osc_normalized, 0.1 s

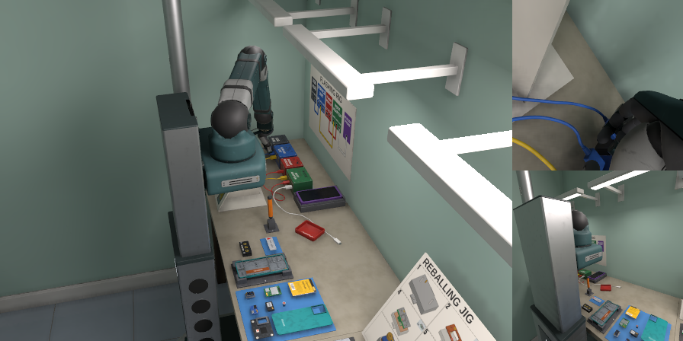R 320 561 44, 24 -17 -95, 2 98 -17, 14, tips 17 27 106, 17 67 108, 7 43 74. Base. Camera -163 -1259 1095, 19 83 -52, 97 -24 -3

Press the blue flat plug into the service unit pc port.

[0.005, -0.001, 0.020, 0.000, 0.000, 0.000, 0.77, 0.000, 0.000, 0.000, 0.000, 0.000, 0.000, 0.000, 0.000, 0.000, -0.001, 0.000, 0.002]
